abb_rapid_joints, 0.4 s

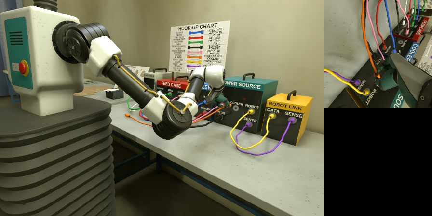R joints 20 44 103 42 -68 -79, 563 -476 146, 59 -57 -57, 44 82 -36, 3, tips 14 34 123, 16 60 125, 7 45 63, -10 43 56, -22 42 51. Torso joints 319. Base. Camera -341 -666 377, 82 50 -28, 53 -85 3
MoveAbsJ [20.0,44.4,102.8,42.4,-68.5,-79.3], vmax, fine, tool0;
g_MoveTo 3.1;
Set_thumb [14.0,34.4,123.0];
Set_index [15.7,60.3,124.7];
Set_middle [6.6,44.9,62.8];
Set_ring [-10.1,43.2,55.6];
Set_little [-22.0,42.2,50.6];
Set_torso [318.7];
Set_base [0.0,0.0,0.0];

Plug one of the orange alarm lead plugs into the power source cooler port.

MoveAbsJ [35.1,39.8,81.5,54.5,-75.0,-104.3], vmax, fine, tool0;
g_MoveTo 0.0;
Set_thumb [18.8,65.1,108.1];
Set_index [21.7,28.3,107.8];
Set_middle [6.5,44.9,62.9];
Set_ring [-10.2,43.5,55.3];
Set_little [-21.6,42.3,50.8];
